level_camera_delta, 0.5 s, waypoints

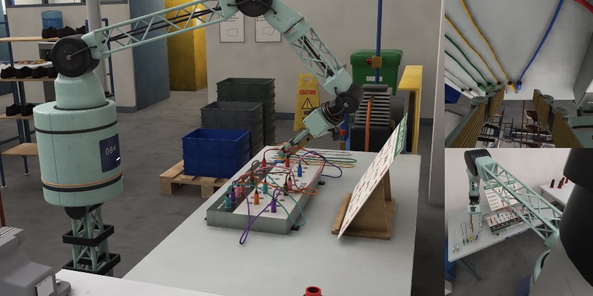R 238 570 2013, -56 67 49, -66 0 -75, 66. Base. Camera 633, -1 26 96, 100 4 0

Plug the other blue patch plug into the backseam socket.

R496515495512502512455 B500500500
